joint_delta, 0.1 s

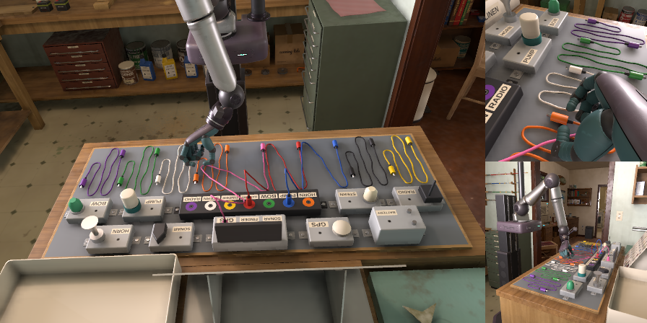R joints 8 59 18 115 69 -56 29, 522 -55 954, 52 2 -85, -3 -100 -4, 11, tips 17 28 106, 18 65 107, 6 43 74, -10 40 66, -21 39 59. Torso joints 864. Base. Camera 1314 123 1708, -73 -4 -68, 0 100 -6

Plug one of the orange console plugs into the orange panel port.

R499526495490483497527495t501505498i501494498m500500499r500500498l500501500 B500500500
